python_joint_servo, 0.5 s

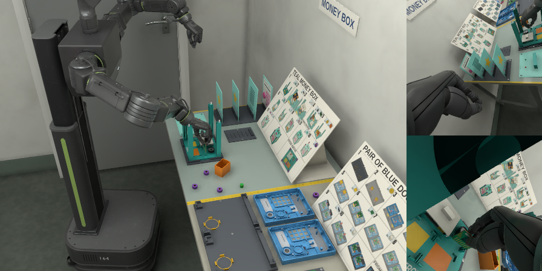R joints 87 44 -120 120 21 -69 82, 494 -162 58, 16 -26 -95, 96 26 9, 0, tips 13 34 104, 20 43 105, 5 45 105, -9 36 47, -18 35 43. L joints 110 92 -99 125 92 -62 5, 426 327 258, 1 0 -100, -88 48 0, 0, tips 11 -32 104, 16 -40 105, 5 -37 59, -8 -34 52, -18 -33 47. Torso joints 727. Base. Camera 581 -1577 1092, -5 82 -58, 100 5 -2
right.servo_j([1.524, 0.765, -2.096, 2.101, 0.374, -1.208, 1.435])
right.gripper.move(0.000)
right.move_thumb(0.013, 0.034, 0.104)
right.move_index(0.020, 0.043, 0.105)
right.move_middle(0.005, 0.045, 0.105)
right.move_ring(-0.009, 0.036, 0.047)
right.move_little(-0.018, 0.035, 0.043)
left.servo_j([1.921, 1.609, -1.732, 2.185, 1.606, -1.084, 0.093])
left.gripper.move(0.000)
left.move_thumb(0.011, -0.032, 0.104)
left.move_index(0.016, -0.040, 0.105)
left.move_middle(0.005, -0.037, 0.059)
left.move_ring(-0.008, -0.034, 0.052)
left.move_little(-0.018, -0.033, 0.047)
torso.move(0.727)
base.move(0.000, 0.000, 0.000)

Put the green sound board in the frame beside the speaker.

right.servo_j([1.504, 0.765, -2.098, 2.082, 0.353, -1.194, 1.440])
right.move_thumb(0.015, 0.043, 0.101)
right.move_index(0.019, 0.038, 0.103)
right.move_middle(0.005, 0.041, 0.104)
left.move_thumb(0.012, -0.036, 0.104)
left.move_index(0.016, -0.042, 0.105)
